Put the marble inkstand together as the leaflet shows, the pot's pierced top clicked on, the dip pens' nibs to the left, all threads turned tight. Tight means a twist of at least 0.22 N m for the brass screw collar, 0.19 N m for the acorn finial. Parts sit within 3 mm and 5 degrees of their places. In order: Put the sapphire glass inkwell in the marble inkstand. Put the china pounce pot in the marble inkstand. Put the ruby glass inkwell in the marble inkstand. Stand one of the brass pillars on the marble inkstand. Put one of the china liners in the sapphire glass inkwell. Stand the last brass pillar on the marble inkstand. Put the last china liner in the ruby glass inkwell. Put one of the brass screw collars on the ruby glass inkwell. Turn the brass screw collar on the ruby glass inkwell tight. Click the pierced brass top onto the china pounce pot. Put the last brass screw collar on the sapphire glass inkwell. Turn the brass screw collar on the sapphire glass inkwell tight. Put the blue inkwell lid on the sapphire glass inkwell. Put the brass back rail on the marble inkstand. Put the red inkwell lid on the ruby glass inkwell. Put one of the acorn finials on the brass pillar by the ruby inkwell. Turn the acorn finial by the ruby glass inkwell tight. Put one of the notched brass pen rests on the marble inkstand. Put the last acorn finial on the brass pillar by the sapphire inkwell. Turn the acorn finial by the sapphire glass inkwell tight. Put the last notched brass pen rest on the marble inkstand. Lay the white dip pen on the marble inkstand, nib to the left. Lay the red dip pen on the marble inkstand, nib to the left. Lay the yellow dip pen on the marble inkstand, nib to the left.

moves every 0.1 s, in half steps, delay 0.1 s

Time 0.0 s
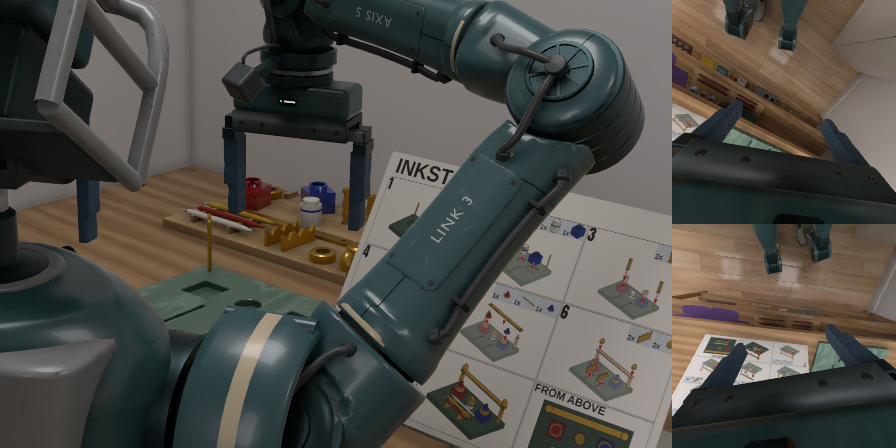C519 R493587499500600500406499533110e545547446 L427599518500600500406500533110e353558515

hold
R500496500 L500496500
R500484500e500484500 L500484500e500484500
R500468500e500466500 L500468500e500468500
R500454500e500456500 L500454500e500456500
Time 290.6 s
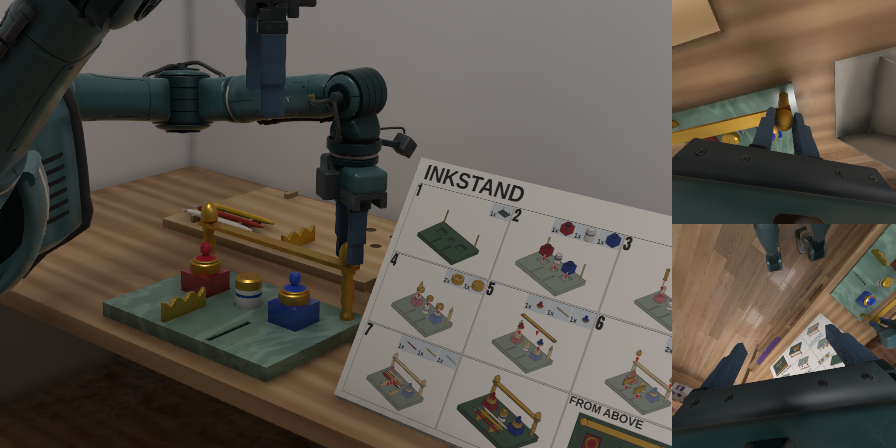C519 R485560502500600501482499598110e465520432 L509631590499600499524499403024e449590635

L497502502500600500500
L497502502500584500510
L498502504500548500509
hold
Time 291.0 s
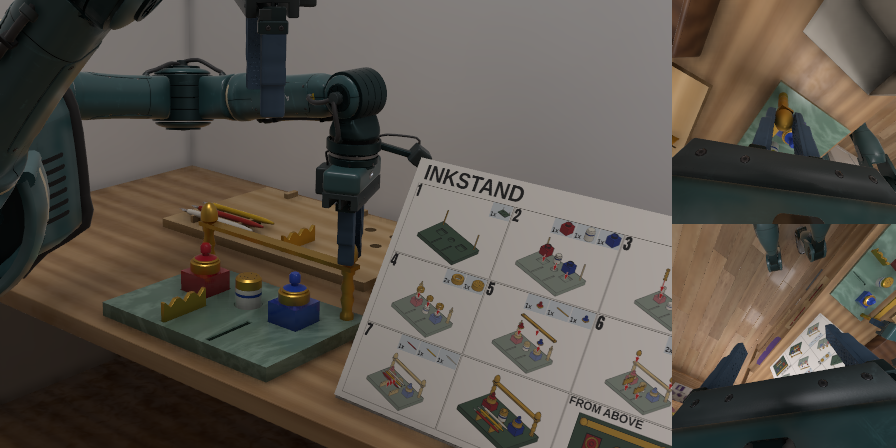C519 R485560502500600501482499598110e465520432 L508631590499600499462499408032e448589635

L500500500
hold
hold
hold
L500500500500454500500
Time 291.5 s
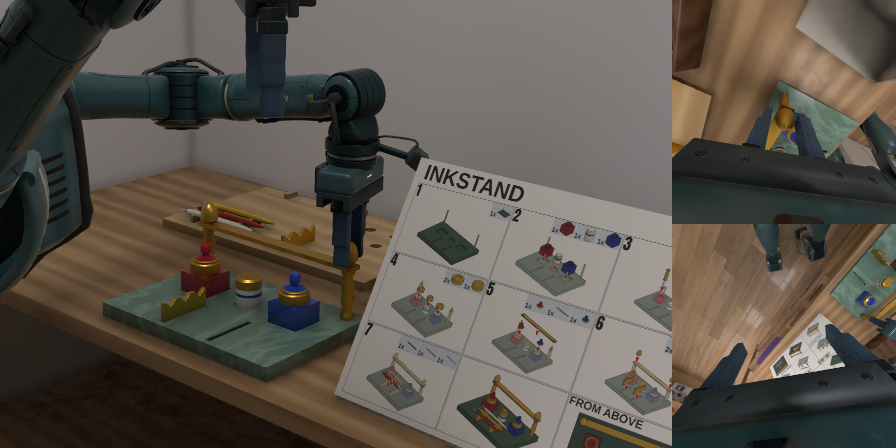C519 R485560502500600501482499598110e465520432 L508631591499600499460499409033e448589635

L500500500500410500500
L500500500500388500500
L502498499501386502500
L502498499501388502500
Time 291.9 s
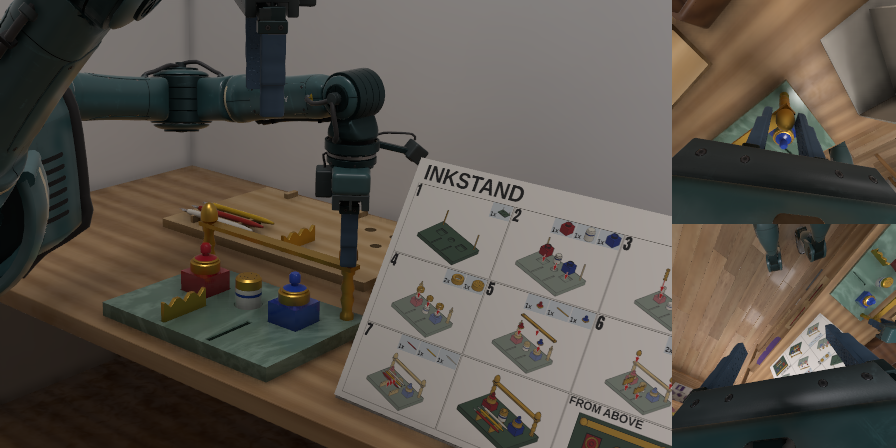C519 R485560502500600501482499598110e465520432 L508631591500600499520499402033e449590635

L500500500500388500500
L500500500500386500500
L500500500500386500500
L502498499500384500500
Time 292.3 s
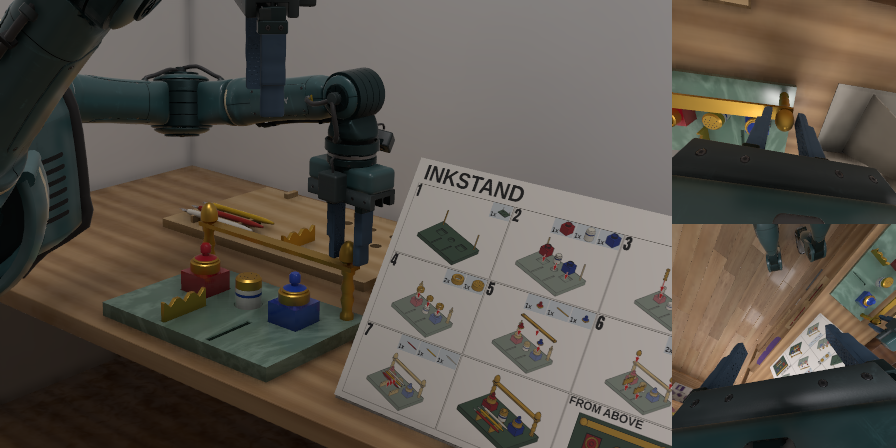C519 R485560502500600501482499598110e465520432 L508631591500600499585499447033e449592634

L500500500500386500500
L500500500501386502500
L500500500501394502488
L500498500500430500500
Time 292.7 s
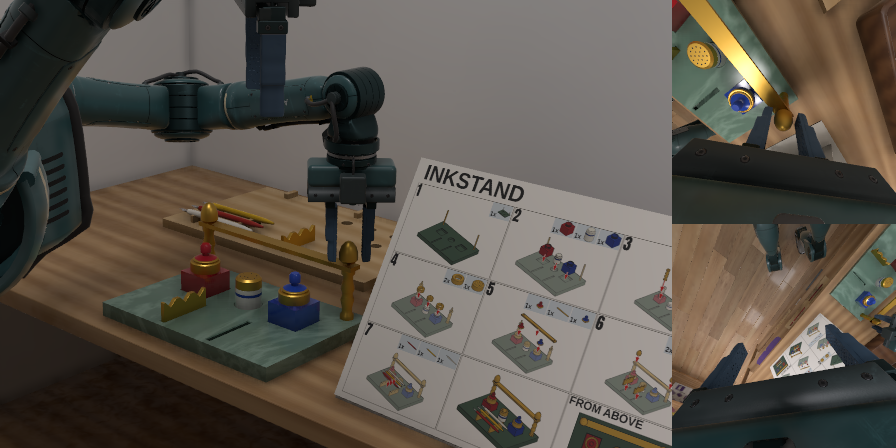C519 R485560502500600501482499598110e465520432 L508631590500600499597500525033e449594634

hold
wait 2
L501500502500500500496
hold
hold
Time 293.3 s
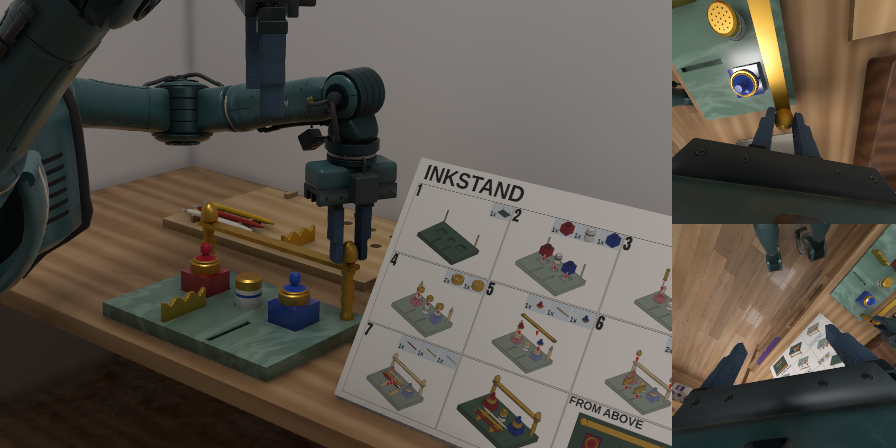C519 R485560502500600501482499598110e465520432 L508631590500600499589501545025e449594634

L503500501502546499500
L503500501502590499500
L501500502500612500500
L501500502499616498500
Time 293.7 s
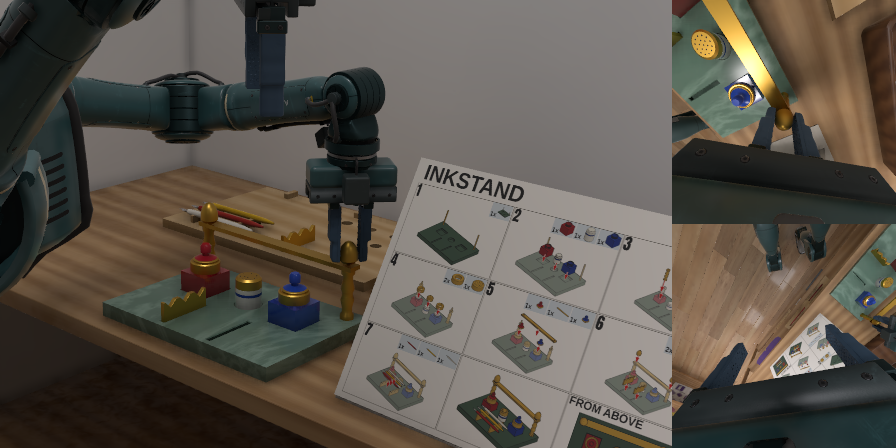C519 R485560502500600501482499598110e465520432 L508631590500600499600500497025e449593634

L501500502499616498500
L501500502500614500500
L501500502502614499500
L501500502502614499500
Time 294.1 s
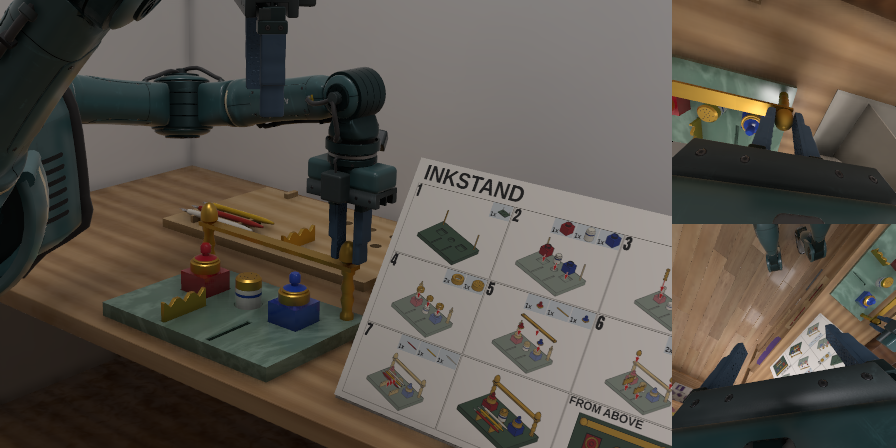C519 R485560502500600501482499598110e465520432 L508631590500600499566499425025e449592634

L501500502500616500500
L501500502500614500500
L499500503499612498500
L499500503499606498510
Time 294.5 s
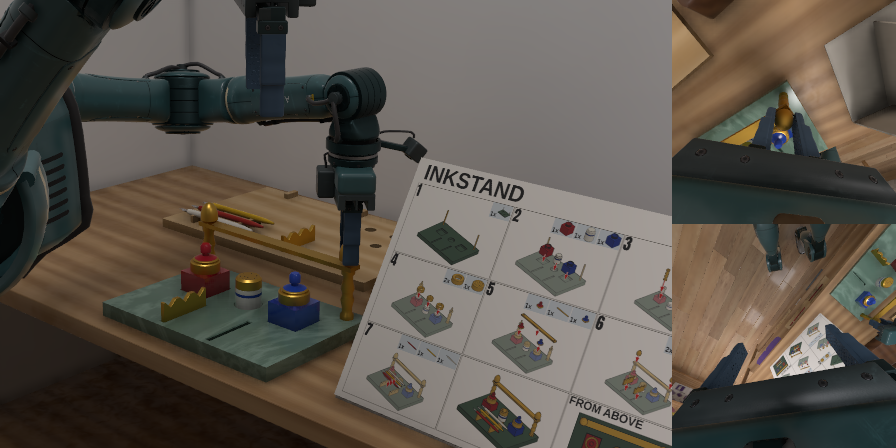C519 R485560502500600501482499598110e465520432 L508631590500600499490499401025e449590635

L499500503500568500509
hold
L500500500500506500500
hold
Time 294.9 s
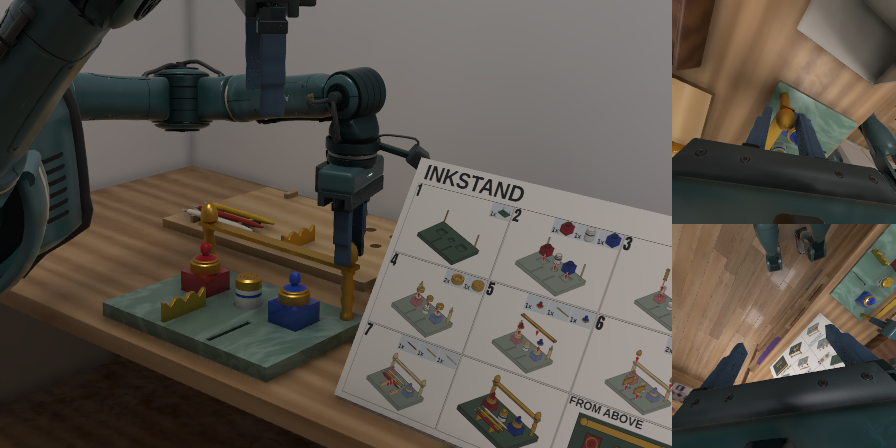C519 R485560502500600501482499598110e465520432 L508631591500600499461499408034e449590635

hold
hold
L500500500501454502500
L499500498501408502500
L499500498503388501500e502500499
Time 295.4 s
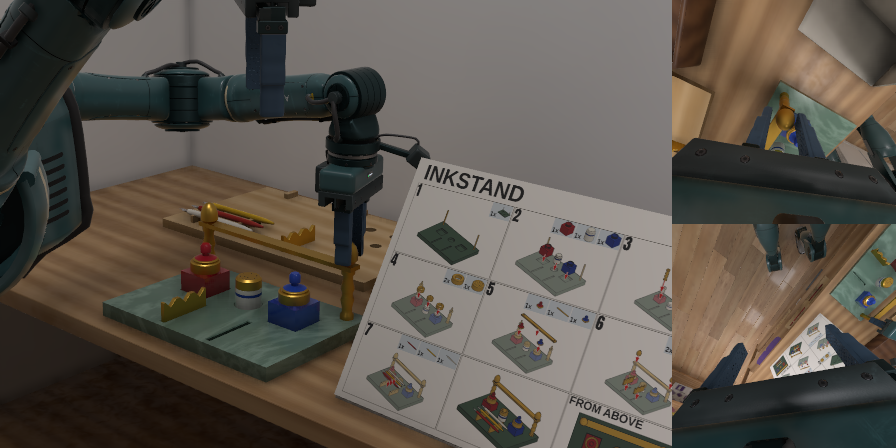C519 R485560502500600501482499598110e465520432 L508631591499600499480499402034e449590635

L500500500502386499500
L500500500500386500500
L500500500500386500500
L500500500500384500500
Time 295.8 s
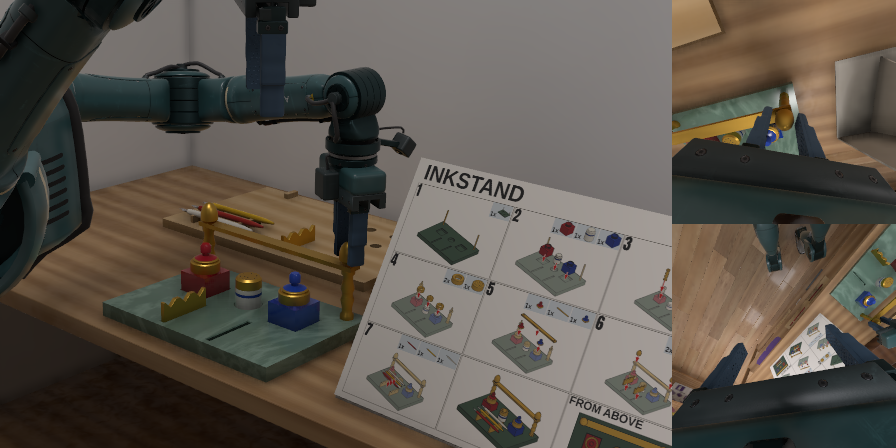C519 R485560502500600501482499598110e465521432 L508631591499600499557500418034e449591634

L499500498500384500500
L499500498500386500500
L499500498500386500500
L500500500500386500500
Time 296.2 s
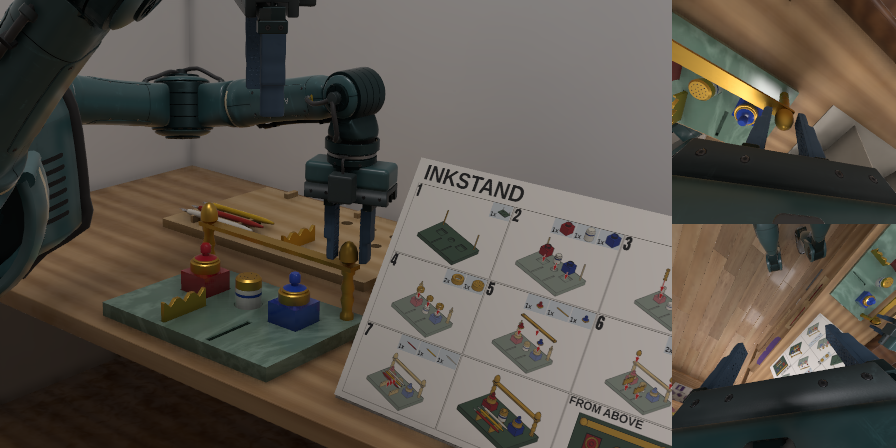C519 R485560502500600501482499598110e465521432 L508631590500600499599500486034e449593634

L500500500500392500488
L500500500500430500500
hold
hold
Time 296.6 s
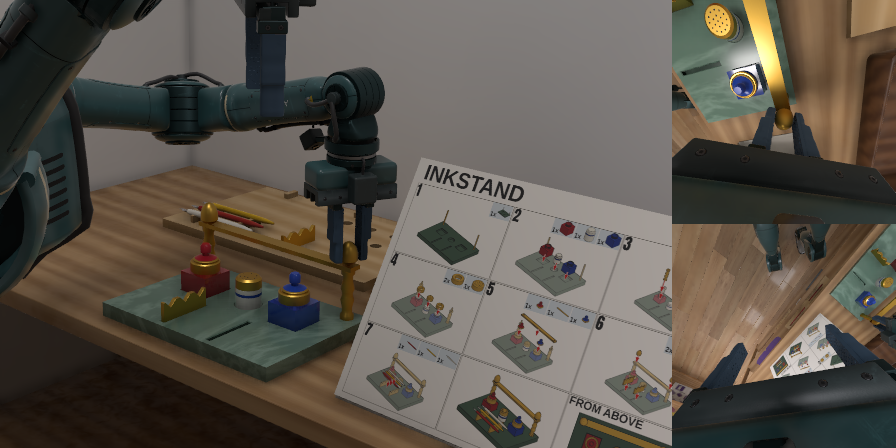C519 R485560502500600501482499598110e465521432 L508631590500600499589500546025e449594634

hold
L500500500500500500496
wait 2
L500500500500546500500
L500500500500590500500
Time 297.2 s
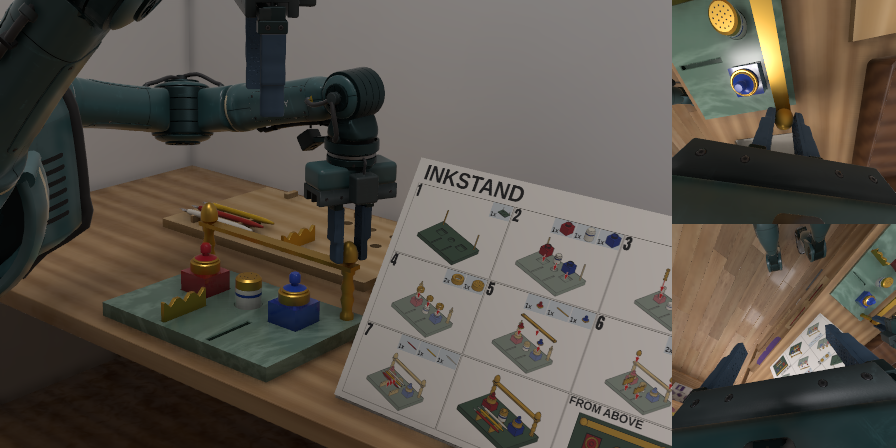C519 R485560502500600501482499598110e465521432 L508631590500600499593500536024e449594634

L500500500500612500500
L500500500500612500500
L500500500500614500500
L500500500500614500500
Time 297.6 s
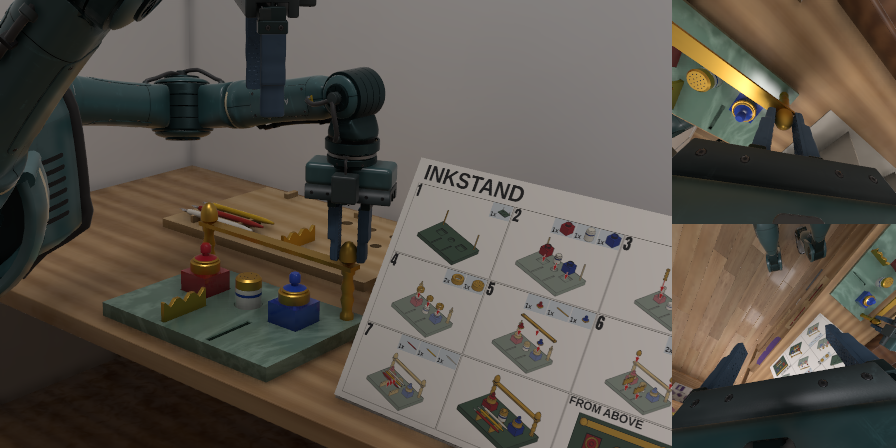C519 R485560502500600501482499598110e465521432 L508631590500600499591500459024e449592634

L498500501502614499500
L498500501502614499500
L498500501500614500500
L498502501501616502500
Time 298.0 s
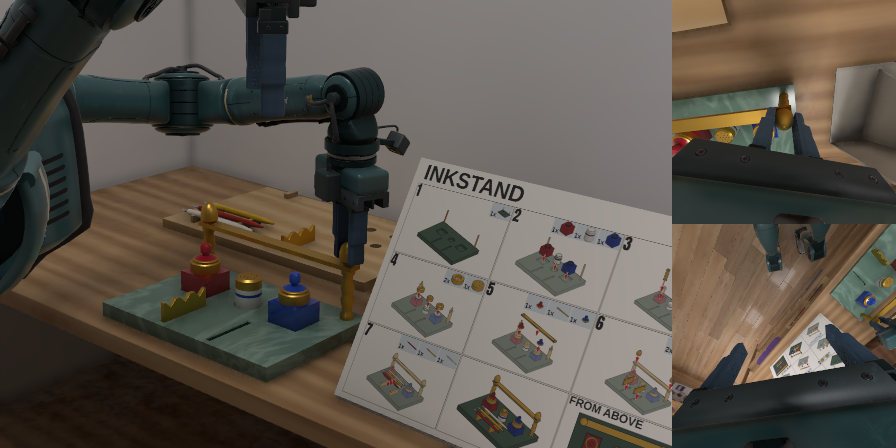C519 R485560502500600501482499598110e465521432 L508631590500600499532499405024e449591635

L498502501501614502500
L498502501500608500510
L498500501500568500509
hold
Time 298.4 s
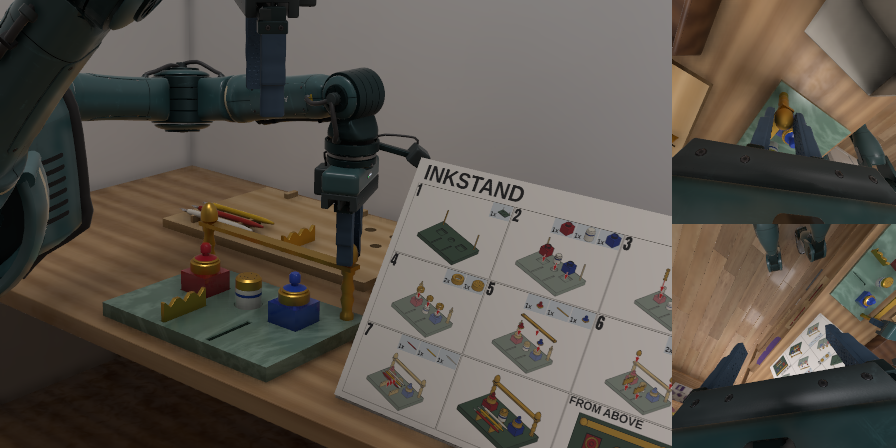C519 R485560502500600501482499598110e465521432 L508631590500600499464500407033e448590635

L500500500500504500500
hold
hold
hold
L500500500500454500500
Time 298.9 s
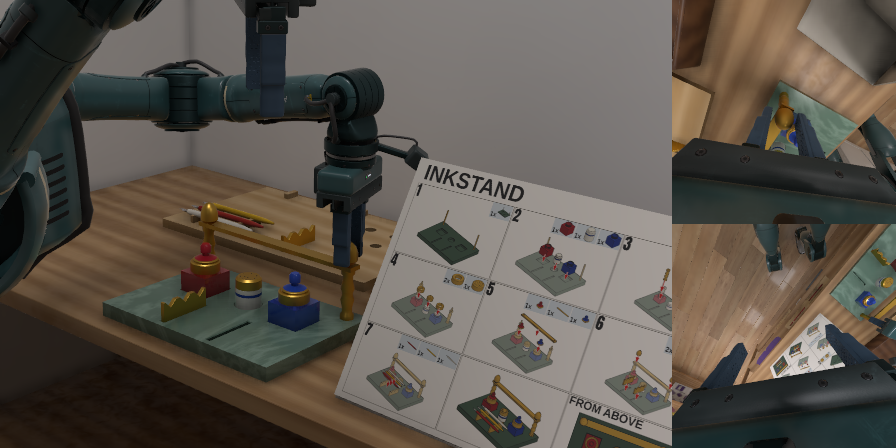C519 R485560502500600501482499598110e465521432 L508631590500600499462500408033e448590635

L500500500501408502500e502498499
L500500500501388502500
L502498499500386500500
L500500500500384500500
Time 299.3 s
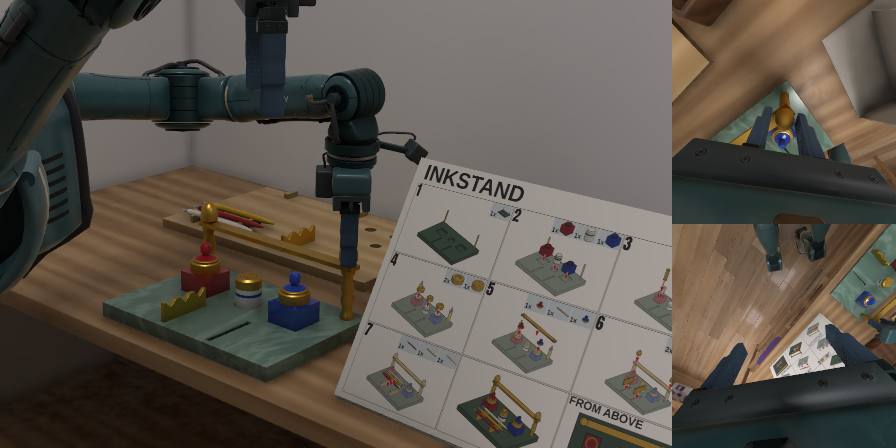C519 R485560502500600501482499598110e465520432 L508631590499600500522500403033e449590635

L500500500500386500500
L500500500500386500500
L500500500500388500500
L500500500500388500500
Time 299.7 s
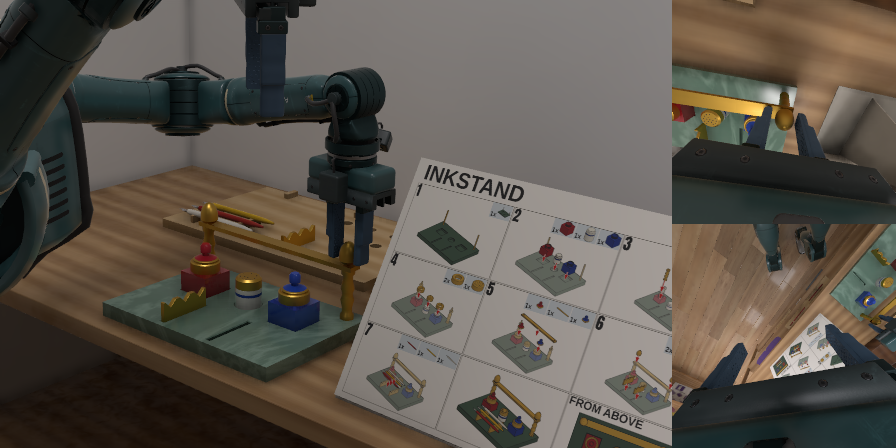C519 R485560502500600501482499598110e465520432 L508631590500600499586500450033e449592634

L502500499501384502500
L502500499501386502500
L500500500500394500488
L498500501500432500500
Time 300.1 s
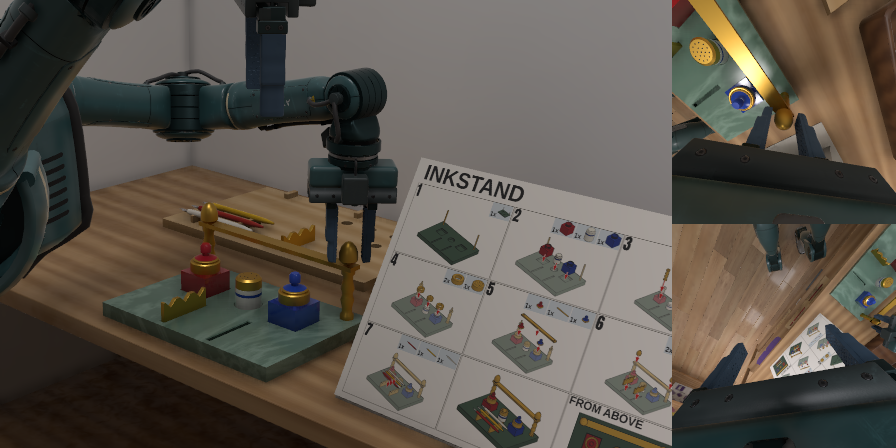C519 R485560502500600501482499598110e465520432 L508631590499600499596501528033e449594633

L498500501500472500500
hold
L501500502500500500500
L501500502500500500497
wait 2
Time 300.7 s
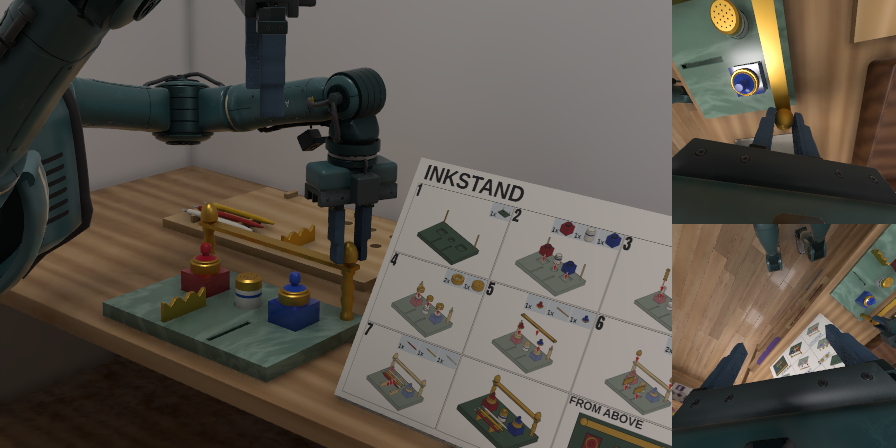C519 R485560502500600501482499598110e465520432 L508631590499600499588501548024e449594633

L501500502500544500500
L501500502500590500500
L501500502500612500500
L500500500499614498500
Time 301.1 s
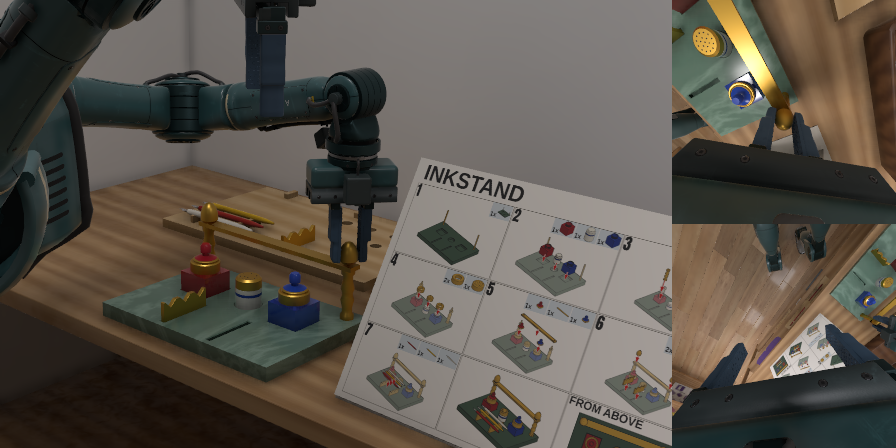C519 R485560502500600501482499598110e465520432 L508631590499600499600501499024e449593634

L500500500499614498500
L500500500500614500500
L500500500500614500500
L500500500500612500500
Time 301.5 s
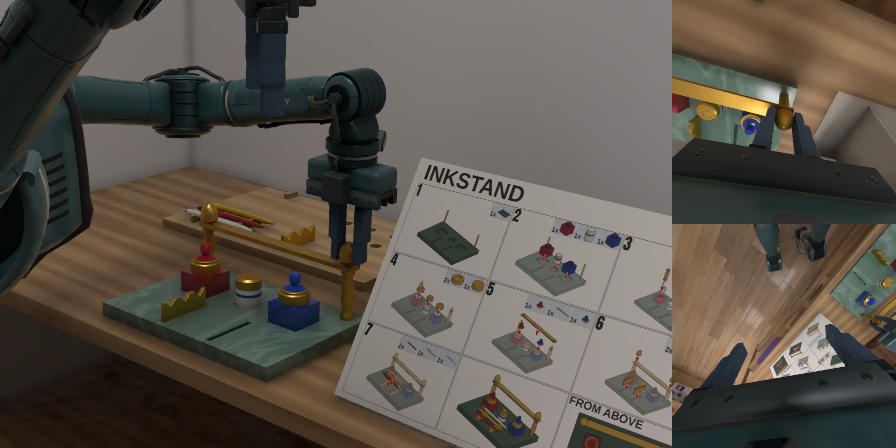C519 R485560502500600501482499598110e465520432 L508631590499600499568500426024e449592634

L500500500500614500500
L500500500500614500500
L500500500499614498500
L500500500499606498509
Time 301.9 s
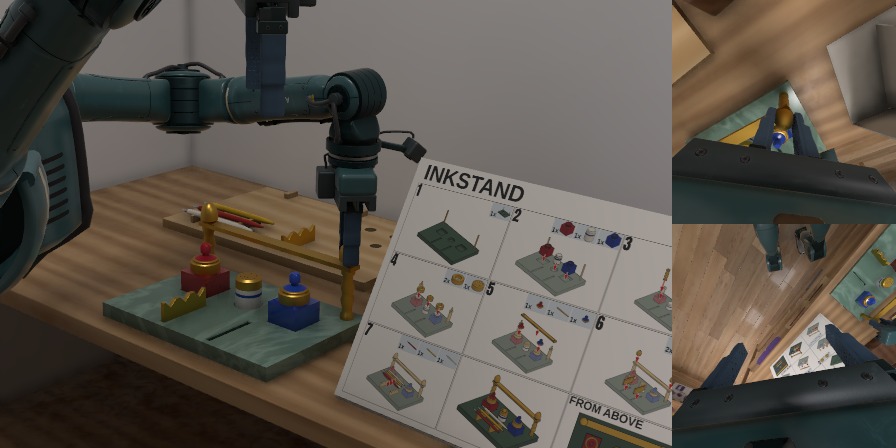C519 R485560502500600501482499598110e465520432 L508631590500600499492499400024e449590635

L499500503500566500500
L499500503500528500500
L500500500
hold
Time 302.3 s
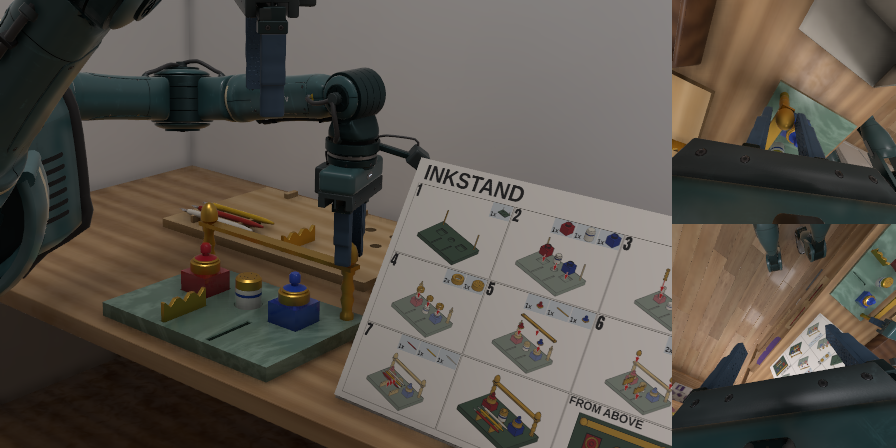C519 R485560502500600501482499598110e465520432 L508631590500600499463499407033e449590635

hold
L500500500498456501500
L500500500499412503500
L500500500501390502500e502500499
L500500500502392499500
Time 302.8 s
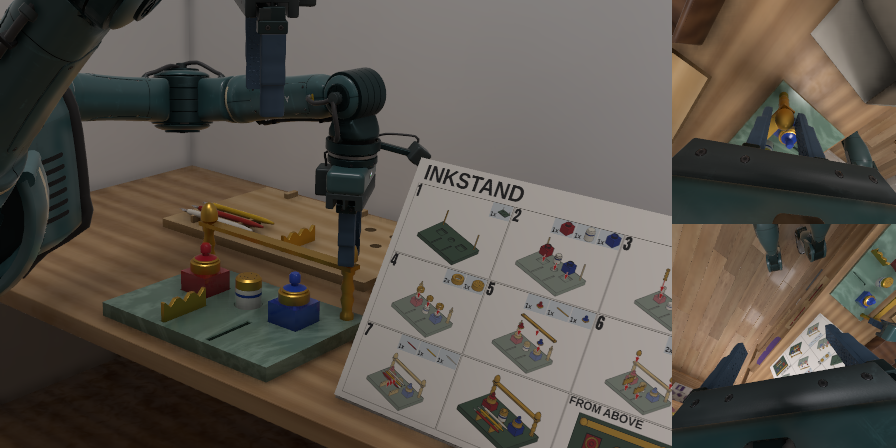C519 R485560502500600501482499598110e465521432 L508631590499600499502499400033e449590635

L500500500500390500500
L500500500500388500500
L502500499500390500500
L499500498500392500500
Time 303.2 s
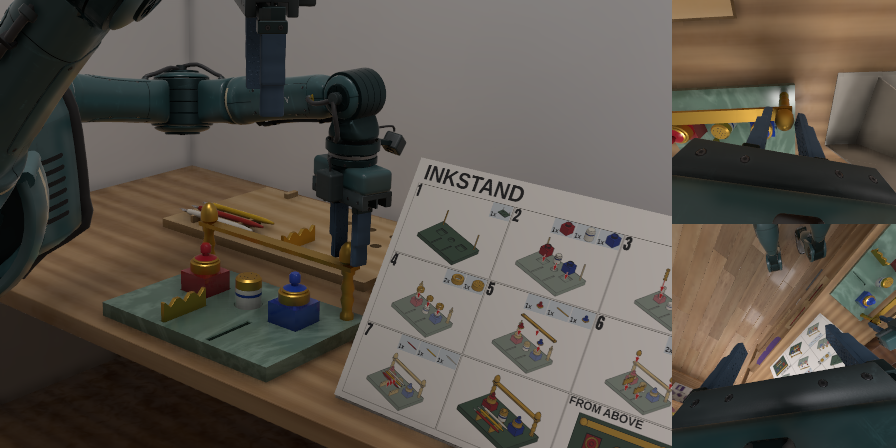C519 R485560502500600501482499598110e465521432 L508631590500600499573499431033e449591635

L499500498500390500500
L500500500500388500500
L500500500500390500500
L500500500500396500488
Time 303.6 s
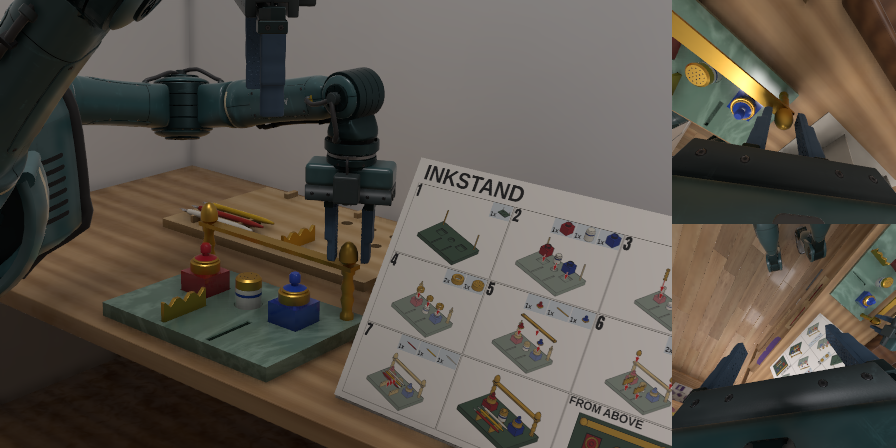C519 R485560502500600501482499598110e465521432 L508631590500600499600500504033e449593634

L500500500500436500500
L500500500500474500500
hold
hold
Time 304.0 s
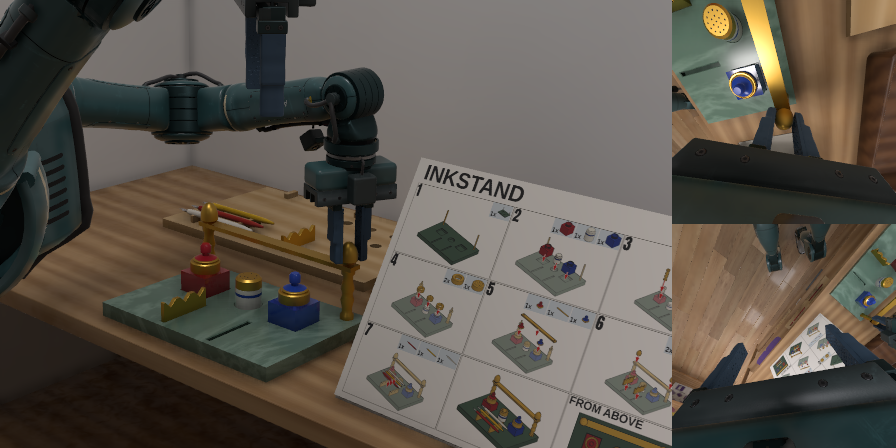C519 R485560502500600501482499598110e465521432 L508631590501600499591500542024e449594634

hold
L500500500500544500500
L500500500500590500500
L500500500500614500500
L500500500502614499500
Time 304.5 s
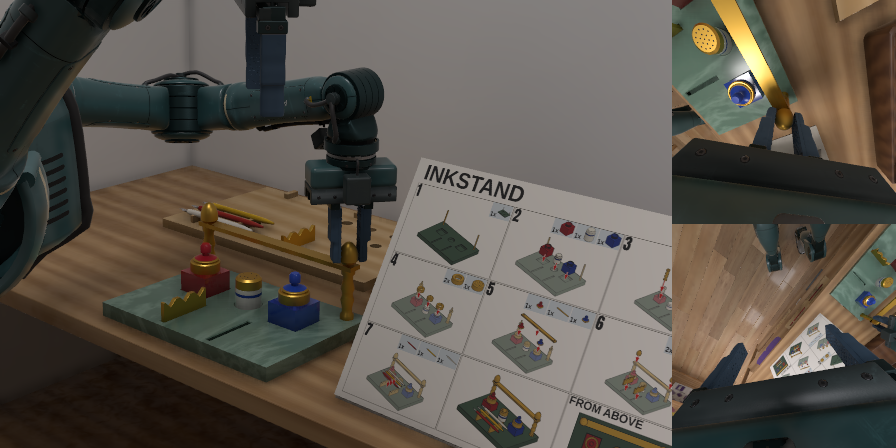C519 R485560502500600501482499598110e465521432 L508631590500600499600500502024e449593634

L500500500502614499500
L500500500502612499500
L500500500500614500500
L500500500500614500500
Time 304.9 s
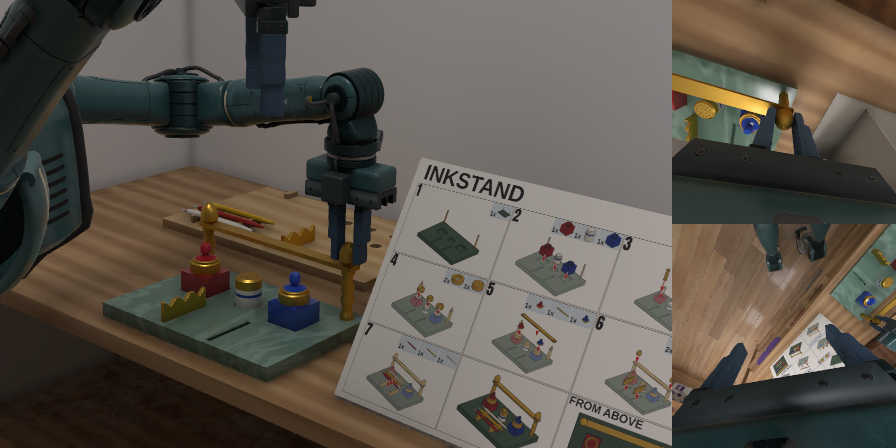C519 R485560502500600501482499598110e465521432 L508631590501600499570499429024e449591635

L500500500502614499500
L500500500502614499500
L500500500502612499500
L500500500500606500509
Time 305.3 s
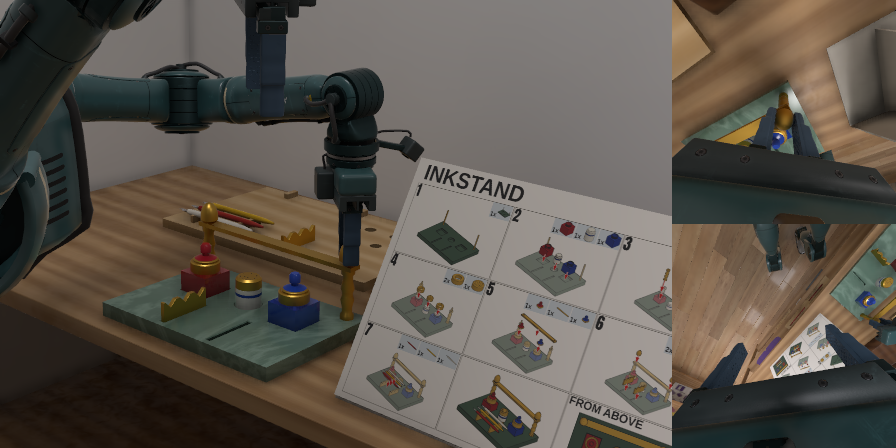C519 R485560502500600501482499598110e465521432 L508631590501600499497499400024e448590635

L500500500500570500500
hold
hold
hold
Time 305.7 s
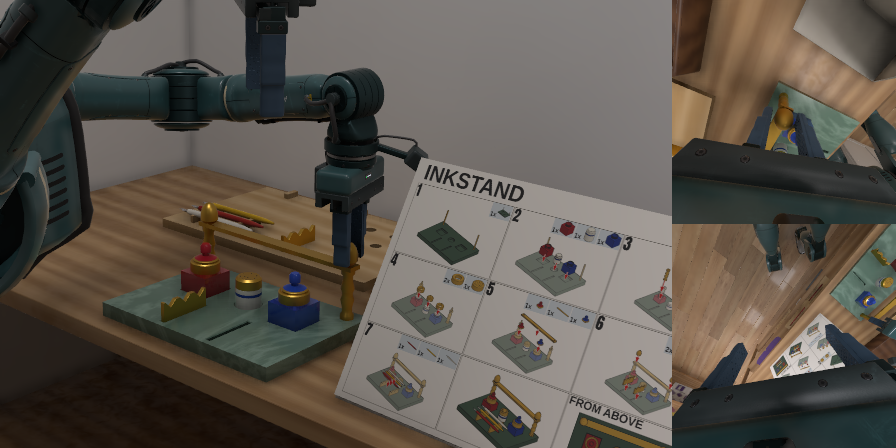C519 R485560502500600501482499598110e465521432 L508631590501600499457499410033e448590635

hold
L500500500501454502500
L500500500501410502500e503498498
L500502500501386502500
L499500503501384502500
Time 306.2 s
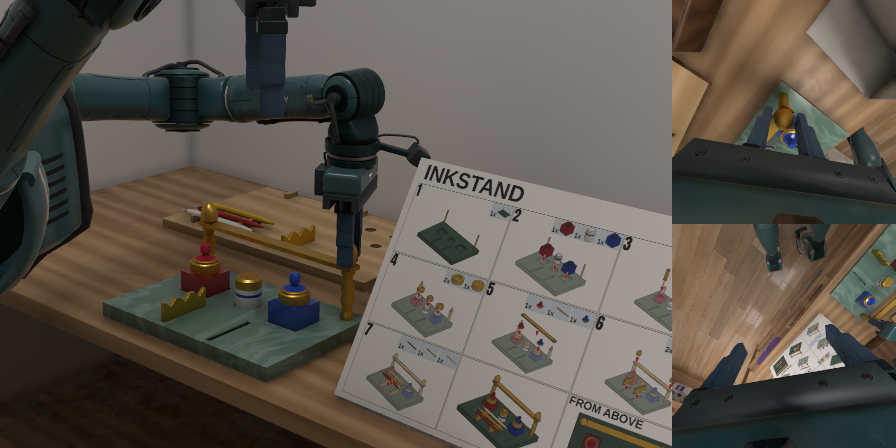C519 R485560502500600501482499598110e465520432 L508631590500600500496500400033e449590635

L500500500500386500500
L500500500500386500500
L500500500500386500500
L501500502500384500500
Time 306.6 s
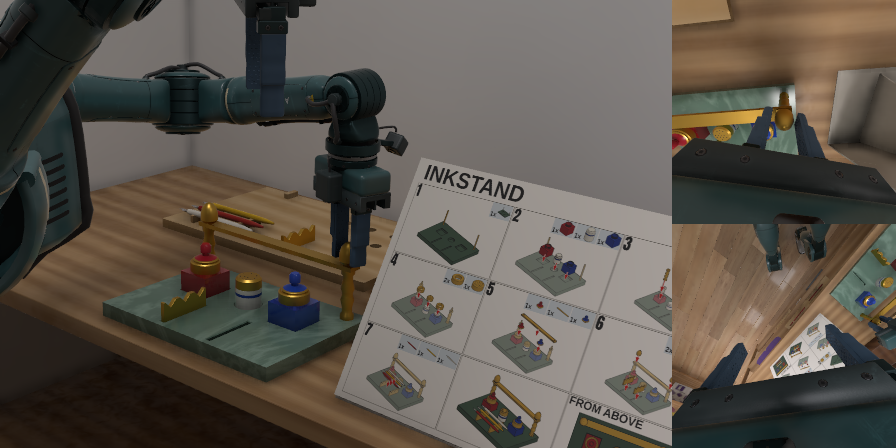C519 R485560502500600501482499598110e465520432 L508631590499600499571500430033e449591634

L500500500500386500500
L500500500500388500500
L500500500500386500500
L500500500500394500488
